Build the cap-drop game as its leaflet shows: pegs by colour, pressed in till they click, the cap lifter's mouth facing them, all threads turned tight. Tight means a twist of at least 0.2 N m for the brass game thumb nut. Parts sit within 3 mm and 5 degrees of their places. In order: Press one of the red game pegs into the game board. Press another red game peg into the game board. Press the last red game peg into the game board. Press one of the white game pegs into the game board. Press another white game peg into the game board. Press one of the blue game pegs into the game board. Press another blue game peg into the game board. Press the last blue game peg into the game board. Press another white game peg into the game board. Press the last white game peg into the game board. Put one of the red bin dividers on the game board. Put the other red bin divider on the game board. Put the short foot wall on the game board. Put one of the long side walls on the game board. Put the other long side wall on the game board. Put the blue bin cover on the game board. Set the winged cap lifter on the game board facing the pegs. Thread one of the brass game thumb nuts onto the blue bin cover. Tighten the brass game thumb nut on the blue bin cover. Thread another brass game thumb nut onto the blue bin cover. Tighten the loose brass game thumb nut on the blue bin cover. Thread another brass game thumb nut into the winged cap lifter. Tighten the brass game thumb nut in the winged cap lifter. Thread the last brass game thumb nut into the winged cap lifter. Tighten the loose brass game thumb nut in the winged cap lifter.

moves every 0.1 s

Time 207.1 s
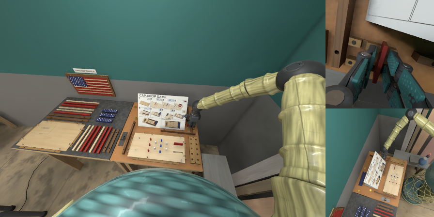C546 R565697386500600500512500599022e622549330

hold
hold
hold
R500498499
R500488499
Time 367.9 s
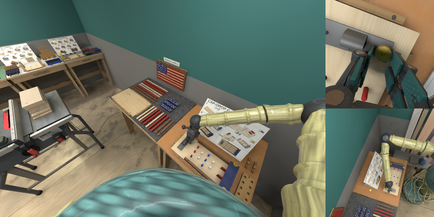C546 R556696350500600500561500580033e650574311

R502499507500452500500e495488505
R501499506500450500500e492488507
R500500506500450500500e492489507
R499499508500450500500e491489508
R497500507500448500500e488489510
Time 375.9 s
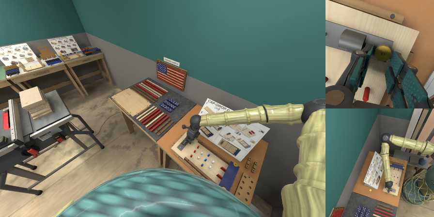C546 R556696350500600500566500575034e650575311

R502500504500463500500e496491504
R502499506500452500500
R501500507500450500500e494488506
R500500507500450500500e492490507
R499500507500450500500e491488508
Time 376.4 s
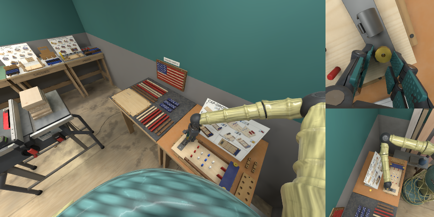C546 R556696353500600500484500599034e647569314

R497499507500449500500e490487509
R496499506500448500500e489490509
R494499505500447500500e489490509
R494500504500448500500e487491510
R493499504501449500500e488490509
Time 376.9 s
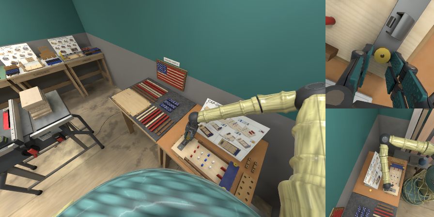C546 R554696357500600500409500543034e641563319

R492500502501448500500e488491509
R492500500500447500500e487492509
R492500500500446500500e487490509
R493500498500445500500e488489508
R493499496500446500500e489489507
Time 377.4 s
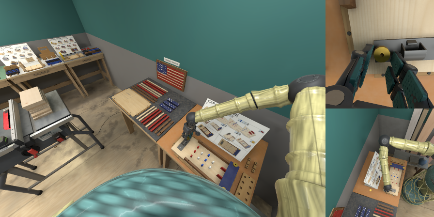C546 R550697356500600500416500446034e634558324

R495499496500462500500e493493504
R498499498500484500500
hold
R500500500500500500500
R500500500500500500466
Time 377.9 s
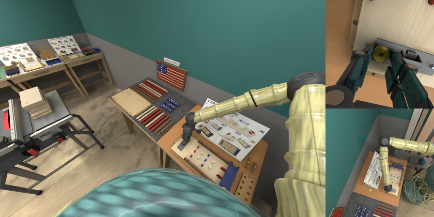C546 R549696355500600500431500428033e632556325

R499500500
R499500500
hold
R499500500500501500500
R501500501500516500500e504504498
R504500503500538500500e508509495
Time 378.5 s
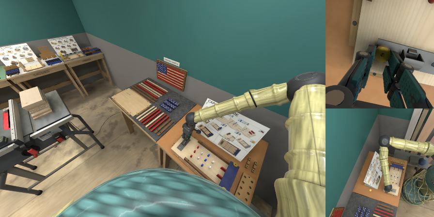C546 R550696356500600500425500434025e632557325

R506500503500551500500e511510493
R508500502500554500500e512510492
R508500501500554500500e512509492
R508500499500554500500e513509491
R507500498500552500500e514509490
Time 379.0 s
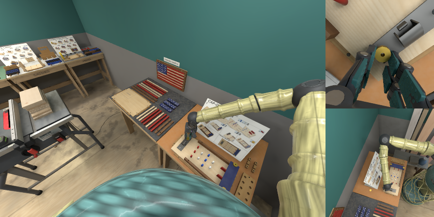C546 R553696357500600500403500526024e639562320

R507500496500552500500e513511490
R506500495500552500500e513509490
R505500494500552500500e511510491
R504500494500551500500e512511490
R503500493500552500500e510512491
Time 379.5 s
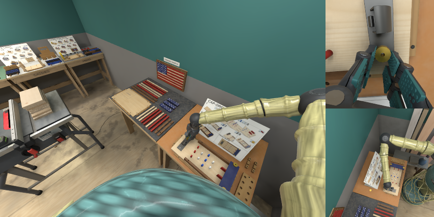C546 R556696354500600500467500594024e645567315

R501500493500551500500e509512492
R500500493500550500500e509513492
R498500493500550500500e508512493
R497500493500550501510e506512494
R497500494500537501509e504509495
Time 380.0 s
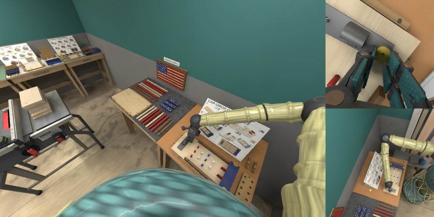C546 R556696351500600500557500582025e650574311

R498500497499517500500e502506498
hold
R499500500500500500500
R500500501500487500500
R502500504500467500500
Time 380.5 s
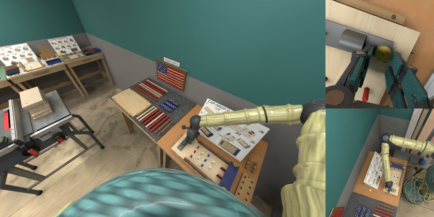C546 R556697350500600500563500577033e650575311

R503499506500454500500e495487505
R501499507500450500500e495489505
R500500507500450500500e494489506
R499499508500449500500e490486509
R498500507500449500500e491488508
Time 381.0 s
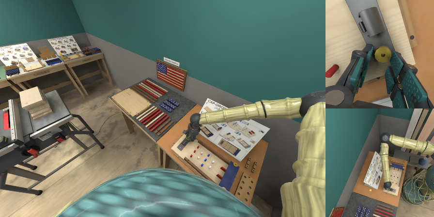C546 R556696354500600500478500598033e646568315

R496499506500448500500e489488509
R495500505500448500500e488488510
R494500504500448500500e489490509
R493499504501448500500e488490509
R492500503501448500500e488491509
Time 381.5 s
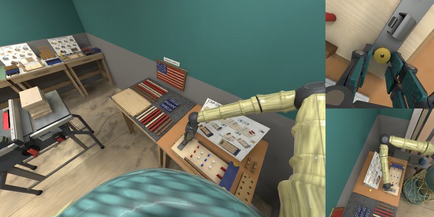C546 R554696356500600500407500537033e639562320

R492500501500447500500e486491510
R492500499500446500500e487491509
R493499498500446500500e489490507
R493499496500445500500e488491507
R494500496500458500467e492493505
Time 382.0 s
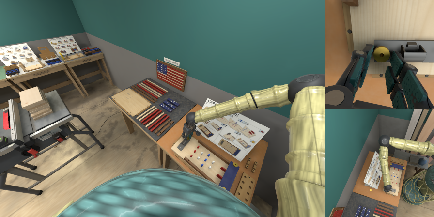C546 R550696356500600500419500441033e633557324

R498500498500480500500
R499499500500495500500
hold
R501499501500512500500
R503499503500534500500e506507496
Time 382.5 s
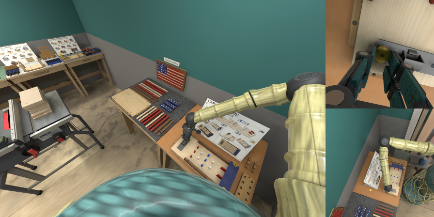C546 R549697356500600500427500432025e632556325

R506499504500550500500e511511493
R507499503500554500500e513510492
R507499501500555500500e512509492
R507499499500553500500e514509490
R507499498500553500500e512509491
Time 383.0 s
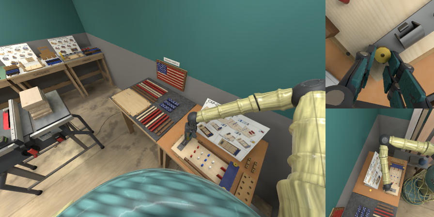C546 R553696357500600500402500522025e639562320

R507499497500552500500e512508491
R506499495500552500500e513510490
R505499494500552500500e512511490
R504499493500552500500e512510490
R503499492500551500500e510511491
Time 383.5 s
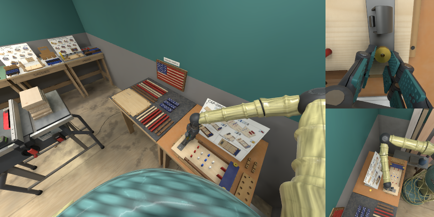C546 R556697355500600500455500589025e645567315

R501499492499551500500e509511492
R500499492499551500500e509512492
R499499491499550500500e507513493
R498499492499550500500e508513493
R498499493499540501510e506510494
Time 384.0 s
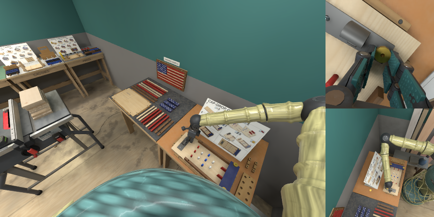C546 R556696351501600500555499584025e649574311

R499499496499521501509e502505497
R500499497e502501498
R499499500500500500500
hold
hold
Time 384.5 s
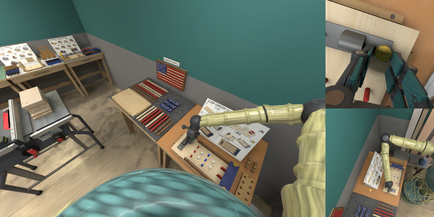C546 R555697350500600500569500572034e650575311

hold
R501500502500479500500e499496502
R502499505500458500500
R502499507500451500500e494486506
R501499507500451500500e492488507
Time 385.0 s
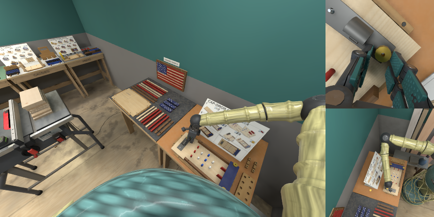C546 R556697352500600500527500596034e648571313

R501500506500450499500e491489508
R499499507500448500500e491488508
R497500506500448500500e489489509
R495499507500448500500e489490509
R494500506500448500500e488489510
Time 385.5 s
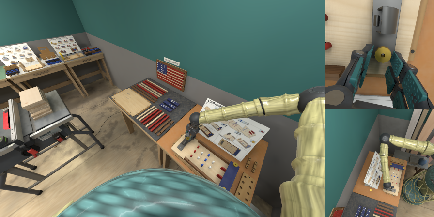C546 R555696355500600500437500577034e643565317

R494500504500448500500e487489510
R493499503501448500500e488489509
R492500501500448500500e488491509
R492499500500447500500e487490509
R492500499500446500500e488491508
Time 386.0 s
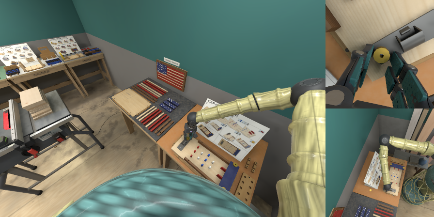C546 R552697357500600500400500490034e636560322

R493499497500445500500e489490507
R493500496500448500466e489491507
R495500497500466500500e494494504
R498500499500488500500e498498501
R499499500500498500500
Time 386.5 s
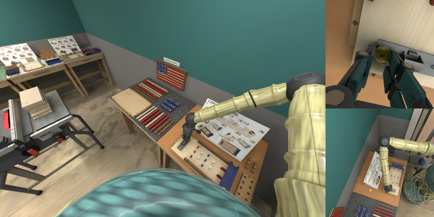C546 R549697355500600500431500428026e632556325

R500499500500502500500
R502499502500521500500e505504497
R504499503500542500500e510509494
R506499503500552500500e511510493
R507499502500555500500e514509491
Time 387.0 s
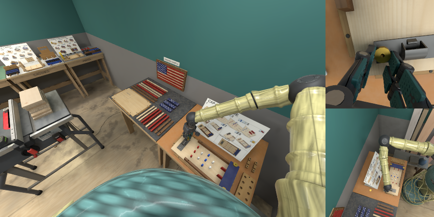C546 R551696356500600500405500470026e634559323

R508499501500554500500e513510491
R508499499500553500500e513508491
R507499498500553500500e514508490
R506499496500552500500e513509490
R506499495500552500500e514509489
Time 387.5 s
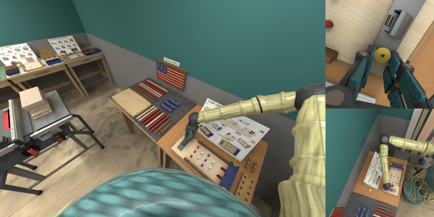C546 R555697356500600500423500564026e642564318

R505499494500552500500e512510490
R504499493500552500500e512510490
R502499492500551500500e510512491
R501499492500550500500e509510492
R501499491500550500500e508512492
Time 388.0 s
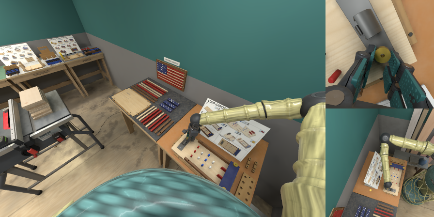C546 R556696353500600500509500600026e647570313

R499499491499550500500e509512492
R498499492499548500510e507511494
R499499494499533500508e505508495
R500499496499514500500
R499500499
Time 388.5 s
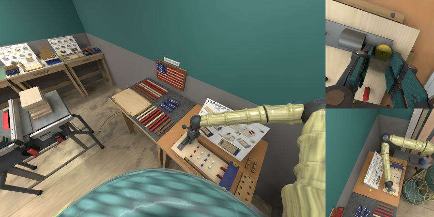C546 R556696350500600500569500572034e650575311

R498500501500498500500
R499500503500483500500
R502500505500463500500e495490505
R503500506500452500500e495488505
R501500506500451500500e494487506
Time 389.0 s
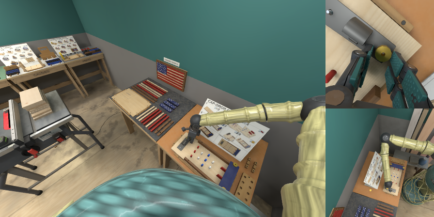C546 R556697352500600500530500595034e648572313

R500500506500451500500e492489507
R498499507500449500500e491489508
R497499507500448500500e490487509
R496499507501448500500e489488509
R495500505501448500500e487490510
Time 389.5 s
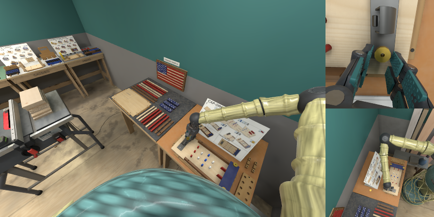C546 R556697355500600500440500580034e643565317

R494500504500448500500e487490510
R493499504500448500500e488490509
R493500502500448500500e487492509
R492499501500447500500e487490509
R492499499500446500500e487490509
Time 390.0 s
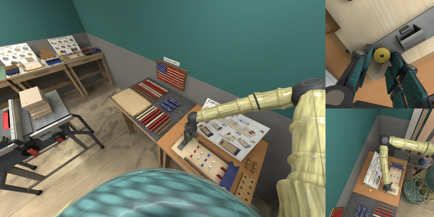C546 R552696357500600500400500494034e636560322

R492500497500446500500e488491508
R492500496500446500500e487491508
R495500497500462500500e491493505
R498499499500484500500e498497501
hold
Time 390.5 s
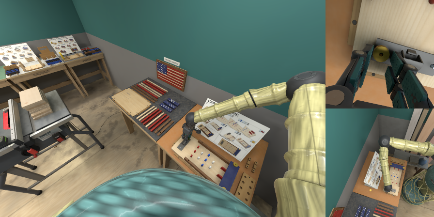C546 R549696355500600500431500428034e631556325

hold
R500500500500500500466
hold
hold
hold
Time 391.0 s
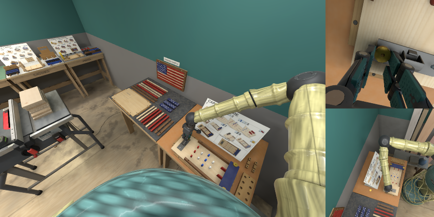C546 R549696356500600500431500427026e631556325

R499500499500501500500
R501500501500516500500
R504500503500538500500e509507495
R506500503500552500500e514510492
R507500502500555500500e513509492
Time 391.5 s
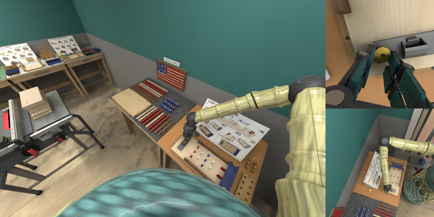C546 R551697357500600500403500477026e634559323

R508500501500554500500e513510491
R508500499500553500500e514510490
R508500498500553500500e514508490
R507500496500552500500e512508491
R506500495500551500500e513510490
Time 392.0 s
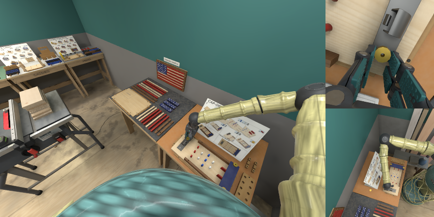C546 R555697356500600500421500561026e641563319

R505500494500551500500e512513490
R504500493500552500500e512512490
R503500492500552500500e512511490
R502500492500551500500e510512491
R500500492499549500500e509513492
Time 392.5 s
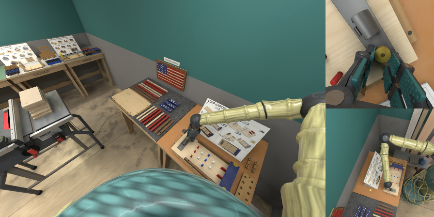C546 R556696352500600500514500599026e647569313

R499500492499550500500
R498500492499550500510e507512494
R498500494499537500508e506511494
R499500496499516500500
R499500499500504500500
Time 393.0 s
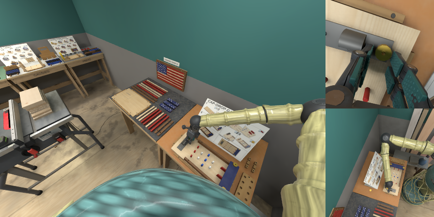C546 R555697350500600500569500572034e650575311

R499500500500500500500
R500499502500487500500
R502499504500467500500e496490504
R503500506500454500500e495488505
R501500507500450500500e494488506
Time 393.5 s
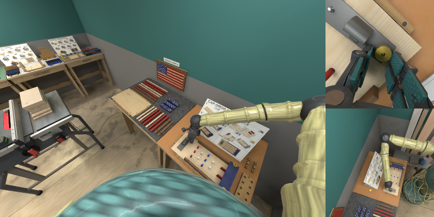C546 R556697352500600500526500597034e648572313

R500500507500449500500e491487508
R499499507500449500500e491487508
R498500507500448499500e490489509
R496499507500448500500e488489510
R495499506500448500500e489488509
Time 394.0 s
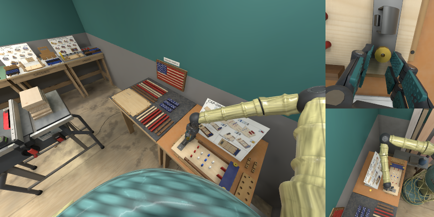C546 R555697355500600500435500576034e643566317

R494500504500448500500e487490510
R493500503500448500500e488491509
R492499503501447500500e488489509
R492500501501447500500e487492509
R492499500500446500500e487489509
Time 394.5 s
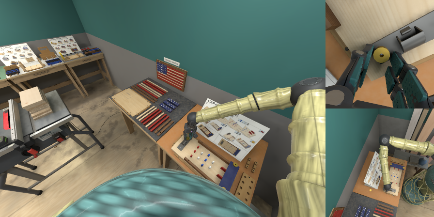C546 R552697357500600500401500488034e636560322

R493500497500446500500e487491508
R492499496500446500500e489490507
R495500496500458500466e491493505
R498499499500480500500e496496502
R499500499500494500500
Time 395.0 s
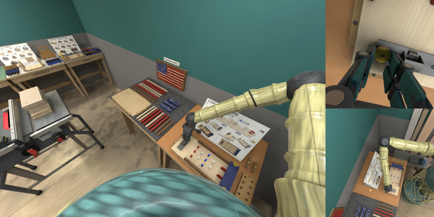C546 R550697356500600500431500427026e631556325

hold
R500500500500513500500
R503500502500534500500e507508496
R505500503500550500500
R507500503500555500500e513511492
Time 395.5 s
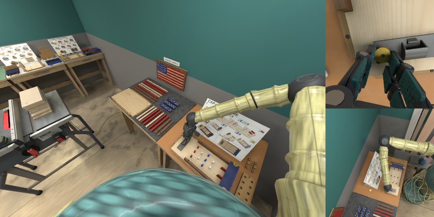C546 R551697356500600500407500462025e633558324

R508500501500555500500e514511491
R508500500500553500500e515510490
R508500498500553500500e514509490
R507499497500552500500e513510490
R507499496500552500500e513509490
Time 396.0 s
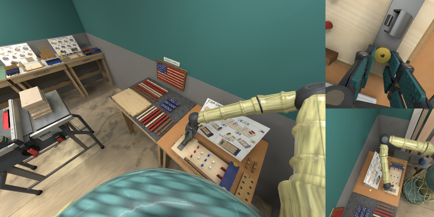C546 R555697356500600500424500565025e641563319

R506499494500552500500e514510489
R504499493500552500500e512511490
R503499492499551500500e512511490
R502500491499551500500e509511492
R500499491499550500500e509511492
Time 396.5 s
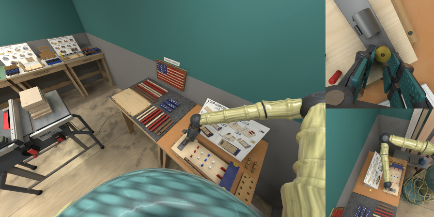C546 R556697352500600501511499599025e647569314

R498499491499549500500
R497499492499550500500e507513494
R497499493499540500510e506511495
R499499496499521500509e504506496
R500499497
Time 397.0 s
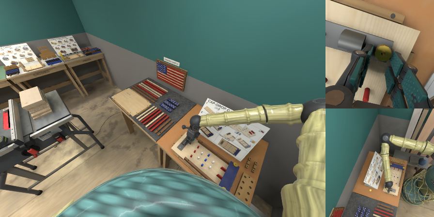C546 R556697350501600500569500572033e650575311

hold
hold
hold
R499500500
hold
hold
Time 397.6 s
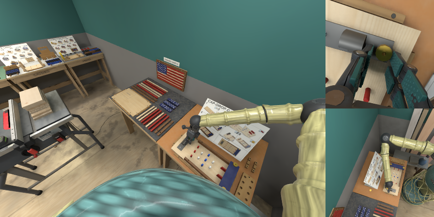C546 R555697350500600500569500572033e650575311

R501500503500479500500
R503500506500458500500e495489505
R502499507500451500500e495488505
R501500506500451500500e494487506
R500500507500450500500e493486507
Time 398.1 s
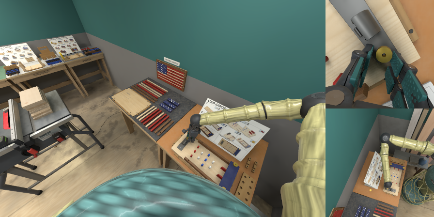C546 R557697353500600500500500600033e647570314

R498499508500448500500e490487509
R497500507500448500500e488489510
R495499506500448500500e489490509
R495499505500448500500e488491509
R494500504501448500500e488489509
